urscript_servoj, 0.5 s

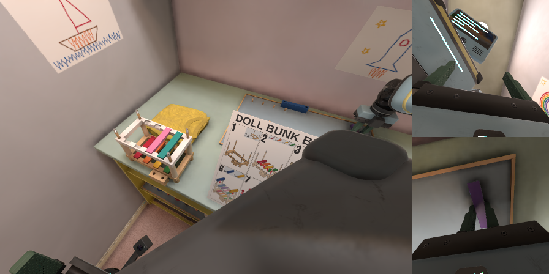R joints 89 86 -107 39 -57 65 -2, 242 -829 22, 0 0 -100, -80 -60 0, 21. L joints 1 6 -28 126 164 -71 26, 225 92 306, 0 -20 98, 77 63 13, 110. Torso joints 440. Base. Head -30 50. Camera 162 -39 548, 56 -32 -76, -50 -87 0
servoj([1.5603, 1.5015, -1.8703, 0.6763, -1.0015, 1.1263, -0.0276]) # right
rq_move(206) # right
servoj([0.0133, 0.1028, -0.4829, 2.2003, 2.8588, -1.2469, 0.4617]) # left
rq_move(0) # left
set_torso([0.440])
set_base([0.000, 0.000, 0.0000])
set_head([-0.5250, 0.8709])

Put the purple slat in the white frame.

servoj([1.6863, 1.6833, -1.6773, 1.2112, -1.4012, 1.2188, 0.4304]) # right
rq_move(255) # right
set_base([0.000, 0.000, 0.0001])
